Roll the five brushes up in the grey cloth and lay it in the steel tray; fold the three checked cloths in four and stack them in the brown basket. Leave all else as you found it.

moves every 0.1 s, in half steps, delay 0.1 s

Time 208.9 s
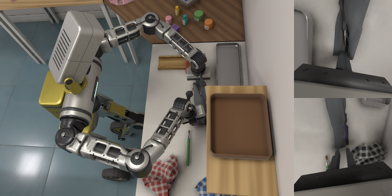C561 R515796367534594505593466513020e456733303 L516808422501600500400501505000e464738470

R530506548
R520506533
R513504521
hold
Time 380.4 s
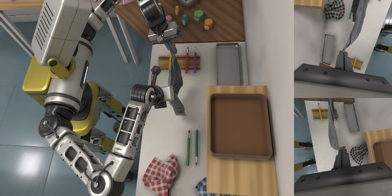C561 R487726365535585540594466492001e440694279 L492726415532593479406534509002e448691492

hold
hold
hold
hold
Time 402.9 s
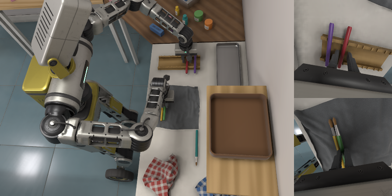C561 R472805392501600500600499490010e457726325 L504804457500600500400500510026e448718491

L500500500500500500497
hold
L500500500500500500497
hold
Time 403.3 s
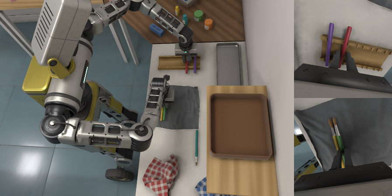C561 R472805392501600500600499490010e457726325 L504804457500600500400500510020e448718491

L500500500500500500497
hold
L500500500500500500497
hold
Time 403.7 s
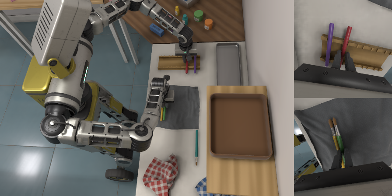C561 R472805392501600500600499490010e457726325 L504804457500600500400500510014e448718491

L500500500500500500497
hold
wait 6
R498502499
R497502501
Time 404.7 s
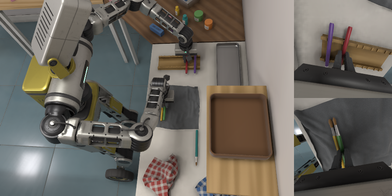C561 R472805392501600500600499490010e457726325 L504804457500600500400500510010e448718491

R497502501
R497502501
hold
hold
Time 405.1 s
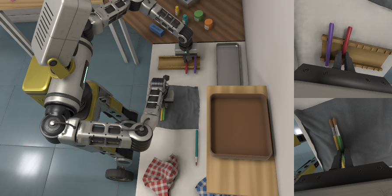C561 R472805392501600500600499491010e457727326 L504804457500600500400500510010e448718491

hold
R501500498499502502508
hold
hold
hold
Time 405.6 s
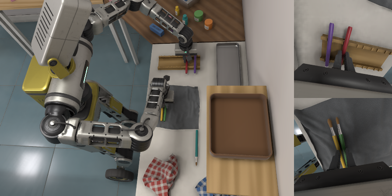C561 R472805392500600500599500490018e457727326 L504804457500600500400500510010e448718491

hold
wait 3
R500494500 L500492500
R500488500 L500482500
R505482491 L497474494
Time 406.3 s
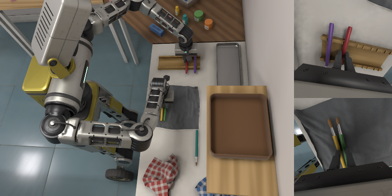C561 R472805392500600500599500490018e457727326 L504804457500600500400500510010e448718491

R510480483 L493470484
R516478468 L487470474
R522478455 L481472461e502484501
R528484440 L476482449e507486495
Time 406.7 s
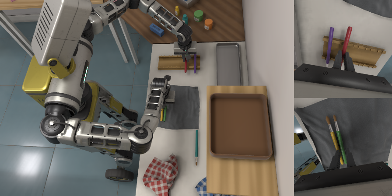C561 R474801388500600500599500490018e457724322 L502798454500600500400500510010e448716493

R532492429 L471492439500500500500
R536496422 L468498432
R538498423501500498500 L467500430
R539500425e488486453 L467502430
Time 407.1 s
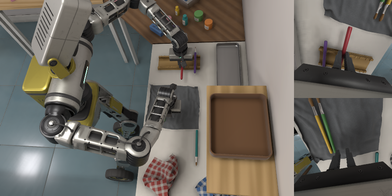C561 R481798373500600500599500490018e456721309 L496795441500600500400500510010e450714490

R540502431500500496503 L468504428
R542502439498500492500 L467506425
R542506444497500489504 L467506421
R544506449498500487500 L466506420e530510453
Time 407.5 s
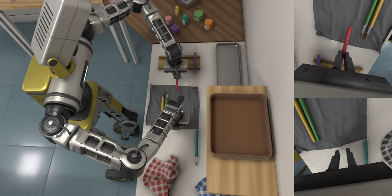C561 R490798358504600500599496490021e453719300 L489796425500600500400500510010e455717484

R544508452499500486500 L465506417e530508448
R545508455499500486500 L467506418
R544510456499500486504 L467510421
R539512460500500488500 L471512430
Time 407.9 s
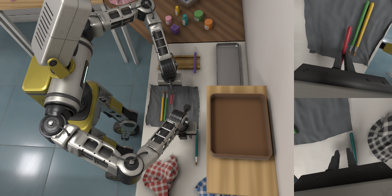C561 R499800348514599499599486490022e451719295 L482797407500600500400500510010e461719473

R532514465499502490500 L475514439
R526518476500502493500 L482518455
R519524483499500495500 L488520470
R510522492 L493520484
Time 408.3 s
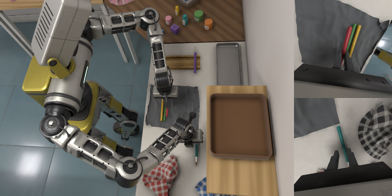C561 R507803340521598499597479489026e449721293 L476800394500600500400500510010e465724462

R504520498501500498500 L497518494498500499500
R502514501 L498512499
R502510501 L500508500
hold
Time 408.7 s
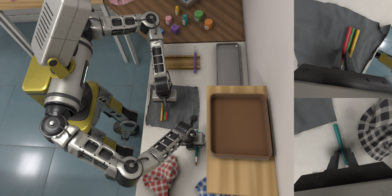C561 R508807339522597498597478489026e449723294 L475804392501600500400501509010e465726459

hold
hold
R502506501501500498497
hold
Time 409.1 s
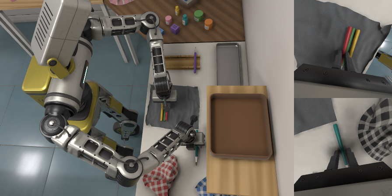C561 R508807339522598498597478489026e449723294 L475805392501600500400501509010e465726459

hold
R503506499500500500497
hold
R503506499501500498497
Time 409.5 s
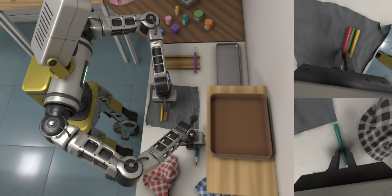C561 R508807339522598498597478489021e449723295 L475805392501600500400501509010e465726459

hold
R503504499499500497497
hold
R503504499500500500497
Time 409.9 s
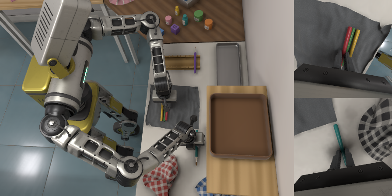C561 R508808339522597498597478489015e449723295 L475804392501600500400501509010e465726459

hold
R501504498501500498497
hold
R501504498500500500497
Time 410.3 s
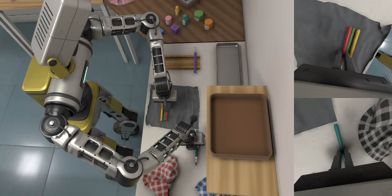C561 R508808339523597499597477489010e449724295 L475804392501600500400501509010e465726459

hold
hold
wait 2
L501504498
hold
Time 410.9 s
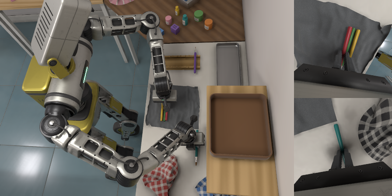C561 R508808339523597499597477489010e449724294 L475805392501600500400501509010e465726459

L503504499
L503504499
hold
L500502500
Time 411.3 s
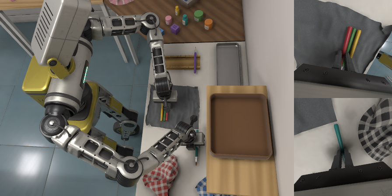C561 R508808339523597499597477489010e449724294 L476805392500600500400501509010e465727459

hold
hold
L500500500500500500508
hold
hold
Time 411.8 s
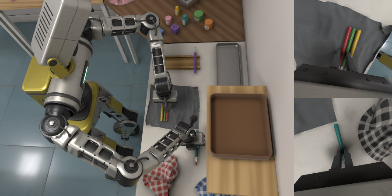C561 R508808339523597499597477489010e449724294 L475806392501600500400501510018e464727459

hold
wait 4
R498496499 L502494501
R495488501e502486497 L502484504
R488478509 L507478511
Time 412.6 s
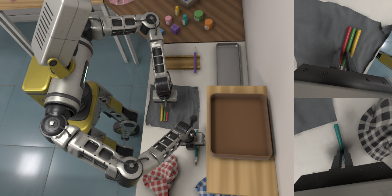C561 R508807339522597499597478489010e449722294 L476804392501600500400501510018e465726460

R478474517 L512474523
R466474526 L519472539
R458472533 L525472552e493472540
R446478540 L533476563
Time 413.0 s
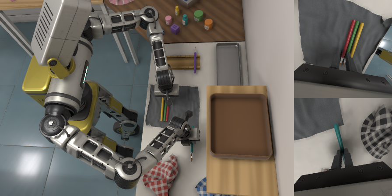C561 R501801345523597499597477489010e449719292 L480798400501600500400501509018e463721467

R441484549 L537482572
R441488554 L541488577
R444490556501500503500 L541490577502500501503
R450494559500500507500e517500531 L542492575
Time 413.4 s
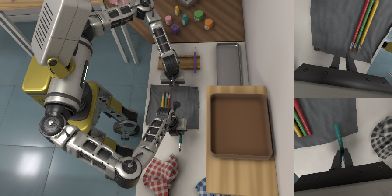C561 R490798354523597499597477489010e449719293 L487795414500600499400500509018e460718476

R457496565499500509500 L547494574500500500506
R464498569499500509500 L549498575
R468500574500498512500 L550500573500500500504e484492523
R472502576502498513500 L548502572e492488514
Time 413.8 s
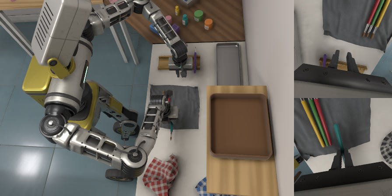C561 R481797369517599498598483490010e453720302 L497794430500600499400500510028e455716484

R473502577502500513500 L549504570501500498503e495496509
R475504575501500514500 L549504570e492502509
R477504572502500513500 L547506567500500500503e499502502
R478506561501500510500 L540510558e502506497
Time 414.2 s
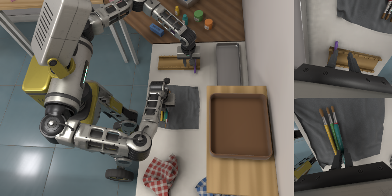C561 R475798385506600499599494490010e457723316 L508795446500600500400500510034e453715486

R482508550502498508500 L533516547
R489510535501498505500 L522524534
R491514523500500504500 L516528521
R496514511 L508528510
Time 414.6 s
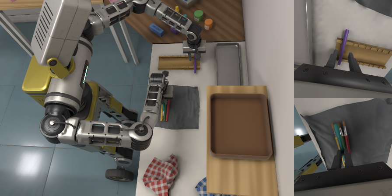C561 R471800395501600500600499491010e457726326 L514799455500600500400500510034e454717485

R500514504 L502524504
R500510500 L500518500
R500506500 L501512498
L500506500
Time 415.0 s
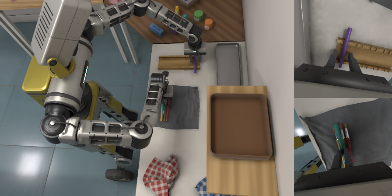C561 R471802396500600500600500490010e457728328 L515804456500600500400500510034e455720483

hold
hold
hold
L500500500502500501497
hold
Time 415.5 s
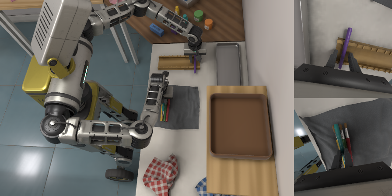C561 R471803396500600500600500490010e457728328 L515804456500600500400500510034e454720483

L500500500500500500497
hold
L500500500500500500497
hold
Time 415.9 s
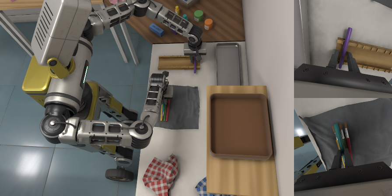C561 R471802396500600500600500490010e457728328 L515804456500600500400500510028e455720483

L500500500500500500497
hold
L500500500500500500497
hold
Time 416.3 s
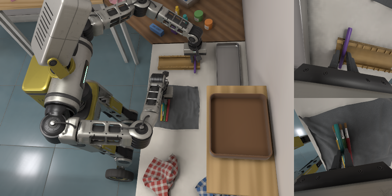C561 R471802396500600500600500490010e457728328 L515804456500600500400500510022e455720483

L500500500500500500497
hold
L500500500500500500497
hold
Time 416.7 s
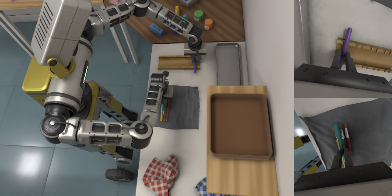C561 R471802396500600500600500490010e457728328 L515804456500600500400500510016e455720483

L500500500500500500497
hold
L500500500500500500497
hold
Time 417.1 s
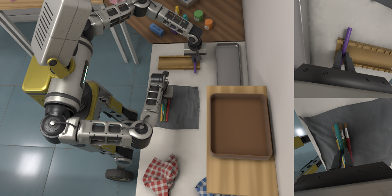C561 R471802396500600500600500490010e457728328 L515804456500600500400500510011e455720483

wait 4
R500502500
R500506500
R500510500
R501512498
